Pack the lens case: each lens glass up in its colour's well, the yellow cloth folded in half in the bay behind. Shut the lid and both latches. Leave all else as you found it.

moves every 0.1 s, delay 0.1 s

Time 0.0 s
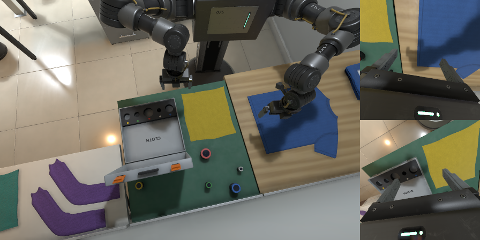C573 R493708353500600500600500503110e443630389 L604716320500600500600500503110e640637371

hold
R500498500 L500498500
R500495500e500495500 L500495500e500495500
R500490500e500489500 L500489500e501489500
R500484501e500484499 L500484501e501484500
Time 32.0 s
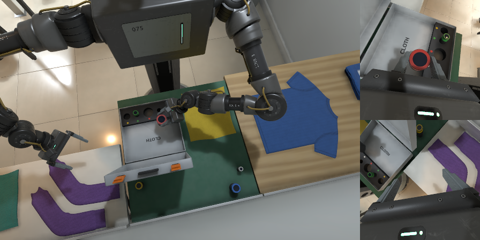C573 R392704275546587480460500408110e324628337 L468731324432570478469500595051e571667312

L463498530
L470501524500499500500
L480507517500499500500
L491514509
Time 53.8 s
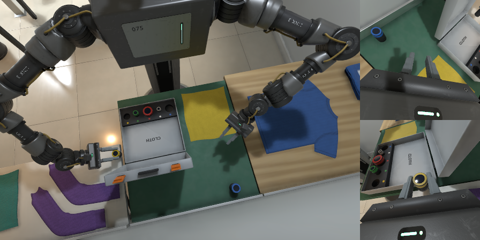C573 R423733286584552517520500402033e340646310 L547717292451571449428500569029e628637356

R508493554500503500500
R507493555500504499500
R506493555500504499500
R505494554501504500500
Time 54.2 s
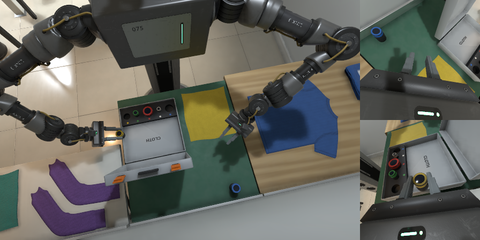C573 R426731309585552512514499401033e332645323 L547717292451571449428500569029e628637356

R504496553501504500500
R503499546500504499500
R502504538500504499500
R501510523e498510510
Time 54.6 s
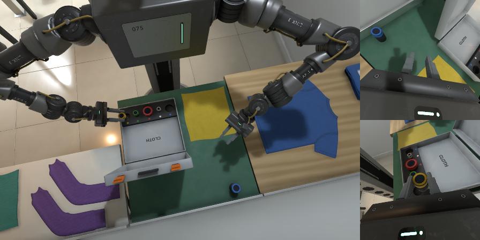C573 R428730329586551507508500400033e328645332 L547717292451571449428500569029e628637356

R500516510500501500500
R500518502
R500516500
R500509500
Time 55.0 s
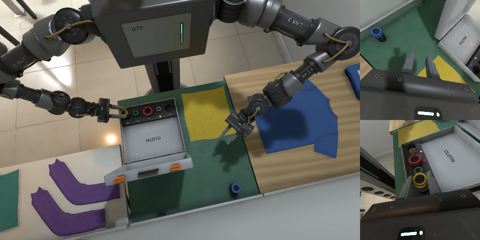C573 R428737331586551506507500400033e329651331 L547717292451571449428500569029e628636356

hold
R500500500
hold
hold
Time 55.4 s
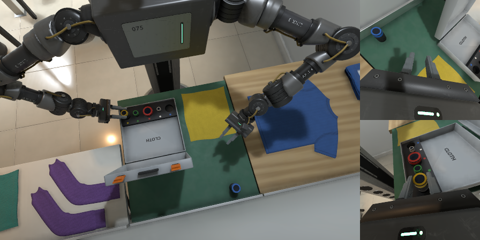C573 R427738332586551506507500400033e329651331 L547717292451571449428500569029e628636356

hold
R499501499
R499502499
R499503500
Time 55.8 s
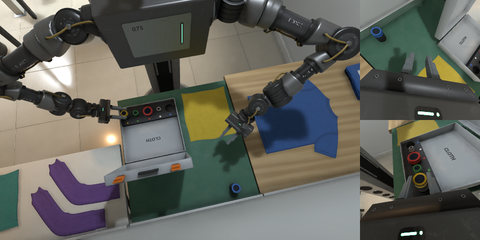C573 R427739331586551506507500400033e329651331 L547717292451571449428500569029e628636356

R500504500
R500505500
R500505500
R500505500
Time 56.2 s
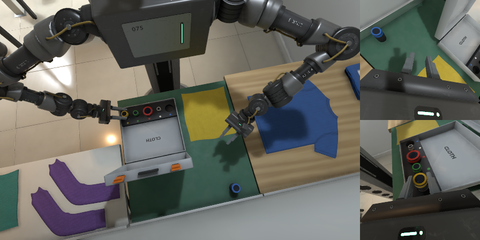C573 R427741331586551506507500400033e330653330 L547717292451571449428500569029e628636356

R500505500
R500505500
R500505500
R500505500
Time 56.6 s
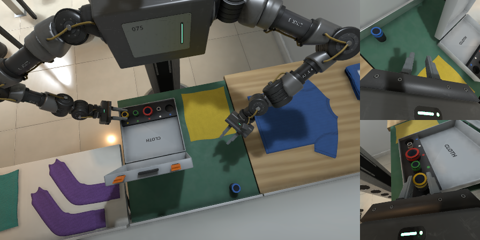C573 R427743331586551506507500400033e331654330 L547717292451571449428500569029e628636356

R500504500
R500504500
R500505500500500501510
R500503500500500501508
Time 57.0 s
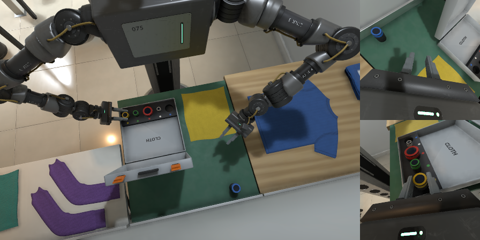C573 R427745331585552506507500400036e332656329 L547717292451571449428500569029e628636356

R500501500500500500500
R500500501
hold
hold
hold
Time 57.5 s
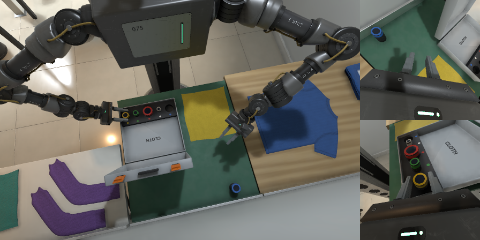C573 R427745331585552506507500400041e332656329 L547717292451571449428500569029e628636356

R500493500
R500485500
R499481499
R497481496500501501500
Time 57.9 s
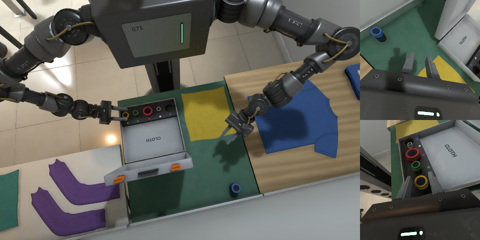C573 R427740331585552506507500400041e330652331 L547717292451571449428500569029e628636356

R491482485500503504500
R484483473500505507500
R476485459500508510500
R469486448501511513500
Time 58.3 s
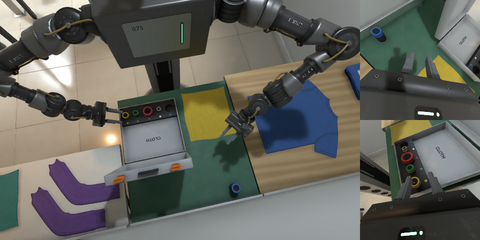C573 R421733320580560500500500400041e326643335 L547717292451571449428500569029e628637356

R464484442502514515500
R463483442502514515500
R463482442502515515500
R463482443503515515500
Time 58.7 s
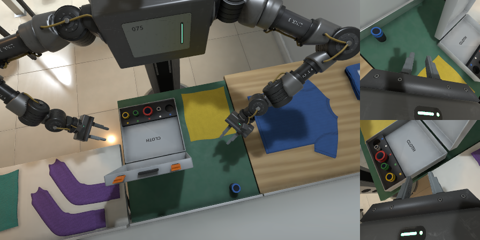C573 R405726295564576486479500402041e324635339 L547717292451571449428500569029e628637356

R466483448504514513500
R472485457504512511500
R481490470503509508500
R489494482502505505500
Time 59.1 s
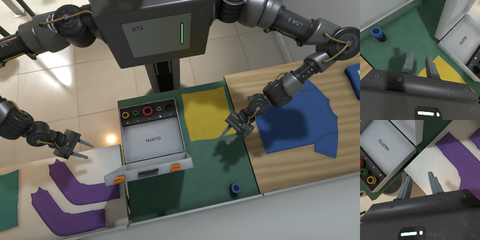C573 R393719277548586480462500408041e325634335 L547717292451571449428500569029e628636356

R495498492501502502500
R499500498500501501500
R500500500
hold
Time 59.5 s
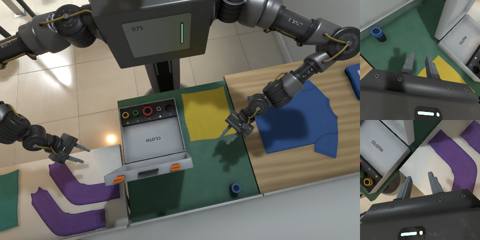C573 R392719275546587480459500409041e325634334 L547717292451571449428500569029e628636356

B499500500
B491500501
B477500503
B463500505
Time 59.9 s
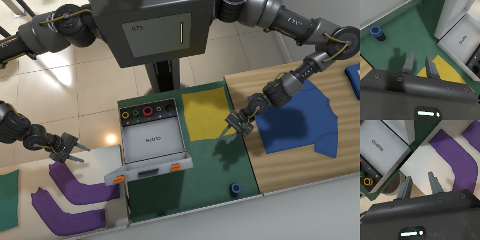C573 R392719278546587481460501408041e325634338 L547718295451571450428499569029e627636361

B452500506
B448500507
B451500507
B461500506
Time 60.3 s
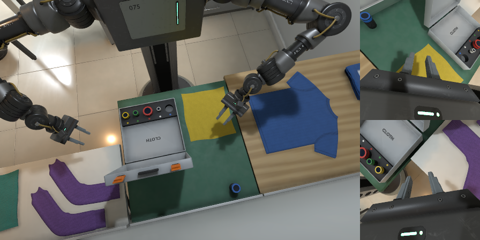C573 R389718300546587480462500408041e321634356 L544717320452571448426500568029e624636385

B475500504
B490500502
hold
hold
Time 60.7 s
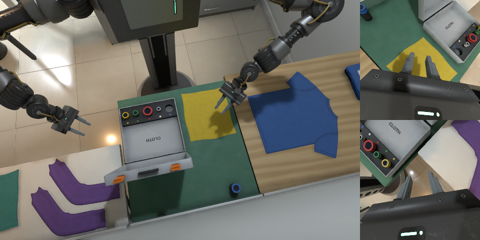C573 R389719304546587481462500407041e321634361 L543717326453571448426500567029e623637392

hold
hold
hold
hold
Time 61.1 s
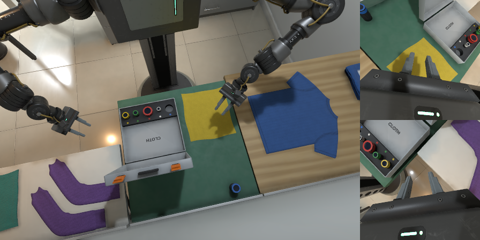C573 R389719305546587481462500407041e321634361 L543717326452571448426500567029e623636392

hold
L502502492500498500540
L503503484500496500500
L506507469500493500500
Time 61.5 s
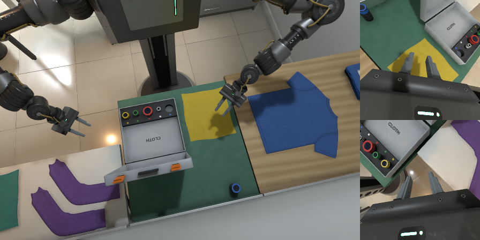C573 R389719304546587481462500407041e321634361 L544718322454571447424500565046e622637390

L509510454501490499500
L512513442501487499500e480504464
L514515433501485499500e476506461
L515515430500483500500e472510461
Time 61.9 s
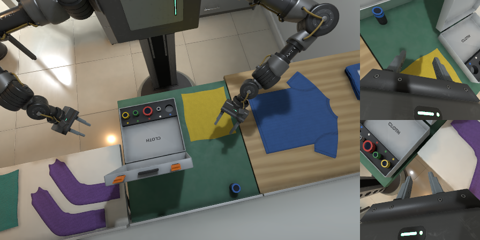C573 R389719304546587481462500407041e321634361 L549724299465572440414500551069e614639376

L515514431500483500500e468512461
L515515430500482499500e463513460
L515515430500481499500e459517462
L515514430500480499500e453519463
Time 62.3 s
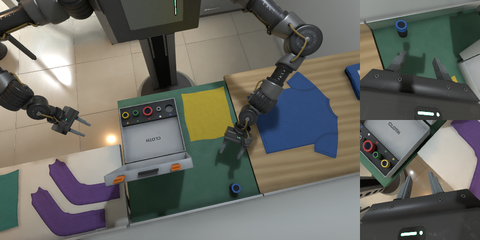C573 R389719304546587481462500407041e321634361 L556730269481572434404499527069e599645359

L515514432499480500500e446521463
L514512440498481500500
L512509450498483499500
L509506465499487499500
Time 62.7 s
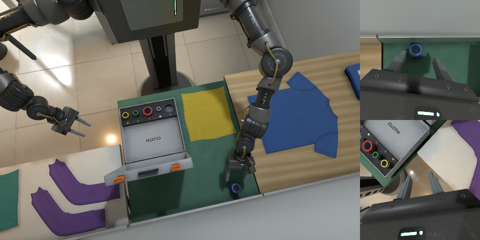C573 R389719304546587481462500407041e321634361 L562735243499571430400499501069e576654345

L505503480499491499500
L503501491
hold
L502500500
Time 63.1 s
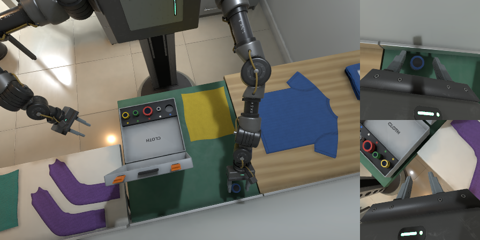C573 R389719304546587481462500407041e321634361 L563736238505571430400500493069e566658342

hold
hold
hold
L500504500
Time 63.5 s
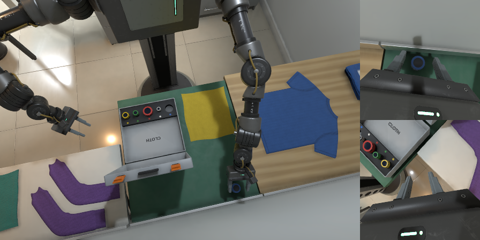C573 R389719304546587481462500407041e321634361 L563736238505571430400500493069e566658342

L501510500
L501518500
L502524500
L501523501
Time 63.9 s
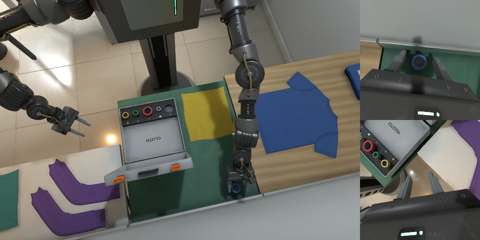C573 R389719304546587481462500407041e321634361 L564743237505571430400500493069e558664342

L500513501
L500504500
hold
L500500500
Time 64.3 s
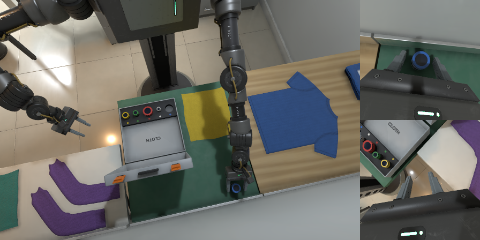C573 R389719304546587481462500407041e321634361 L564747238505571430400500493069e549669342

L500500499500500500465
Le497503501
hold
hold
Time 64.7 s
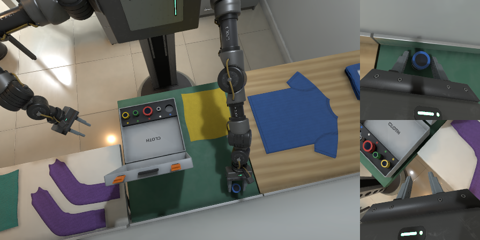C573 R389719304546587481462500407041e321634361 L564747237505571430400500493043e548670343

L501500501
hold
L501500501500499500491
L501494500
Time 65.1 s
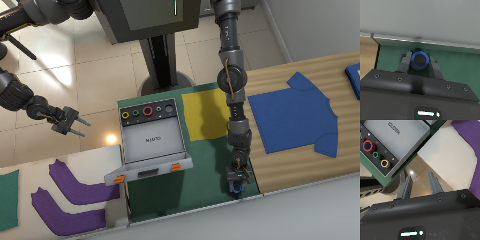C573 R389719304546587481462500407041e321634361 L564747237505571430400500493042e549669342

L500487500500500500500e535479498
L500479500e536477500
L497477503
L490480512500503500500
